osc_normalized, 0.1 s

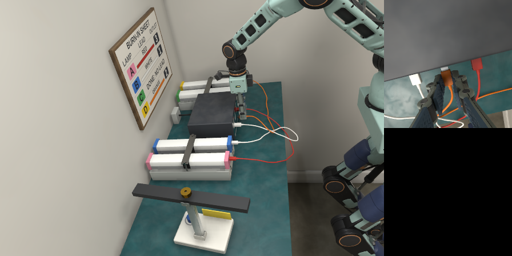R 519 -93 867, 1 0 -100, -1 -100 0, 16. Base. Camera 391 916 1566, 27 -77 -58, -96 -18 -21

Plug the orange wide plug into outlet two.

[0.016, -0.001, -0.002, 0.000, 0.000, 0.000, 1.00, 0.000, 0.000, 0.000]
